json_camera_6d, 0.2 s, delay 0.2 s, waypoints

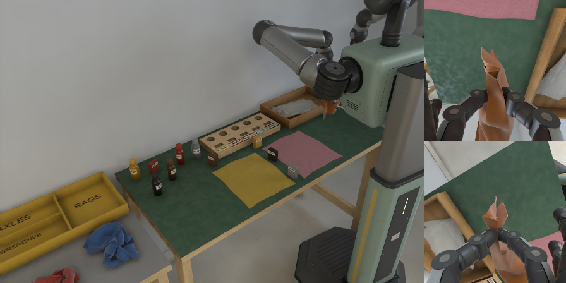R 680 -297 1837, 7 82 57, 20 55 -81, 0, tips 0 -7 143, 23 78 145, 0 5 148, -23 77 145. L 543 -208 1795, 23 72 65, -57 -44 69, 0, tips 0 12 146, 23 -89 140, 0 -5 147, -23 -78 145. Base. Camera 1083, -6 -82 -57
{"right": {"position": [0.680, -0.297, 1.837], "rotation": [0.977, -0.171, 0.127, 0.202, 0.549, -0.811], "gripper": 0.000, "thumb": [0.000, -0.007, 0.143], "index": [0.023, 0.078, 0.145], "middle": [0.000, 0.005, 0.148], "ring": [-0.023, 0.077, 0.145]}, "left": {"position": [0.543, -0.208, 1.795], "rotation": [-0.786, 0.533, -0.312, -0.572, -0.438, 0.693], "gripper": 0.000, "thumb": [0.000, 0.012, 0.146], "index": [0.023, -0.089, 0.140], "middle": [0.000, -0.005, 0.147], "ring": [-0.023, -0.078, 0.145]}, "base": [0.000, 0.000, 0.000]}

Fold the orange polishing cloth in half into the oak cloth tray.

{"right": {"position": [0.677, -0.291, 1.846], "rotation": [0.928, -0.252, 0.274, 0.368, 0.513, -0.775], "gripper": 0.000, "thumb": [0.000, 0.022, 0.124], "index": [0.023, 0.079, 0.144], "middle": [0.000, -0.042, 0.106], "ring": [-0.023, 0.078, 0.145]}, "left": {"position": [0.536, -0.214, 1.789], "rotation": [-0.805, 0.463, -0.371, -0.573, -0.443, 0.689], "gripper": 0.000, "thumb": [0.000, -0.022, 0.123], "index": [0.023, -0.090, 0.140], "middle": [0.000, 0.042, 0.106], "ring": [-0.023, -0.078, 0.145]}, "base": [0.000, -0.001, -0.001]}
